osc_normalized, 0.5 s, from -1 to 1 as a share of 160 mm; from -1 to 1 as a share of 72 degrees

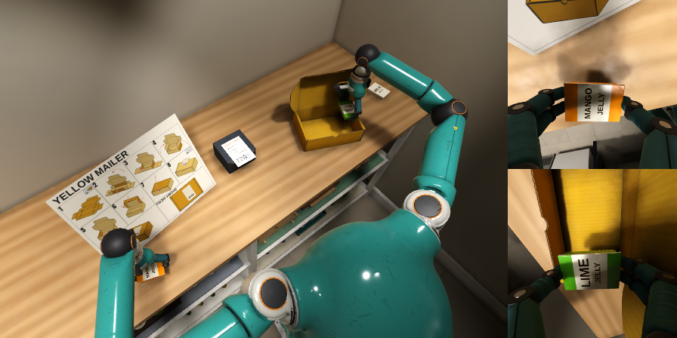R 566 -354 117, -1 0 -100, 97 -23 -1, 71, tips 0 -47 146, 12 41 143, -12 41 144. L 329 490 66, 1 -1 -100, -11 -99 0, 72, tips 0 47 145, 12 -42 144, -12 -41 144. Base. Camera -7 312 976, 48 -23 -85, -43 -90 0

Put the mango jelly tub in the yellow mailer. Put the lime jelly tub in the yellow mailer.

[0.012, -0.005, -0.332, 0.000, 0.000, 0.000, 0.10, 0.000, 0.000, 0.000, 0.000, 0.000, 0.000, 0.000, 0.000, 0.000, 0.000, 0.000, 0.000, 0.000, 0.000, 0.000, 0.10, 0.000, 0.000, 0.000, 0.000, 0.000, 0.000, 0.000, 0.000, 0.000, 0.000, 0.000, 0.000]
